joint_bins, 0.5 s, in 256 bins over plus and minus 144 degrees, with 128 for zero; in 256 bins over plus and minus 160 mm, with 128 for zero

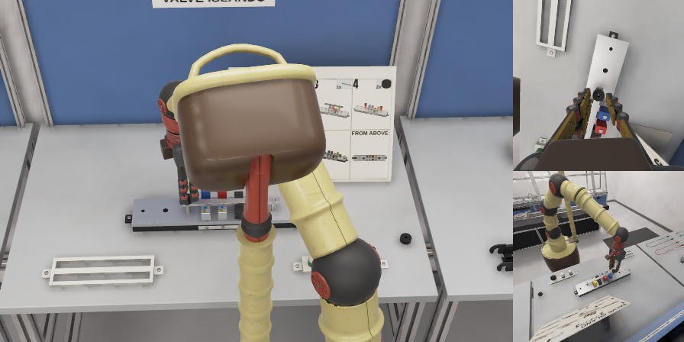R joints -28 16 25 79 0 60 -74, 576 296 110, 0 0 -100, 97 22 0, 32. Torso joints 128. Base. Camera -616 262 1386, 69 -8 -72, -10 -99 1

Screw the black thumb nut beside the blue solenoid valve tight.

128 128 128 128 128 127 71 62 128 128 128 128
